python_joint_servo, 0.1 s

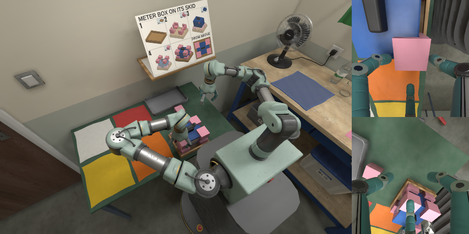R joints 90 31 -72 102 144 -136 -57, 487 -137 200, 0 0 -100, -100 1 0, 70, tips 0 -43 146, 38 21 146, -37 21 147. L joints 100 40 -96 139 -117 102 -84, 332 149 134, 0 0 -100, -87 -49 0, 78, tips 0 47 147, 41 -24 146, -40 -23 147. Torso joints 325. Base. Camera -45 387 993, 51 -29 -81, -50 -87 0
right.servo_j([1.562, 0.538, -1.264, 1.778, 2.516, -2.376, -0.994])
right.gripper.move(0.070)
right.move_thumb(0.000, -0.043, 0.146)
right.move_index(0.038, 0.021, 0.146)
right.move_middle(-0.037, 0.021, 0.147)
left.servo_j([1.739, 0.694, -1.679, 2.420, -2.043, 1.775, -1.464])
left.gripper.move(0.078)
left.move_thumb(0.000, 0.047, 0.147)
left.move_index(0.041, -0.024, 0.146)
left.move_middle(-0.040, -0.023, 0.147)
torso.move(0.325)
base.move(0.000, 0.000, 0.000)

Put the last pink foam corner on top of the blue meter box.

left.servo_j([1.787, 0.698, -1.642, 2.411, -1.979, 1.800, -1.485])
left.move_thumb(0.000, 0.047, 0.146)
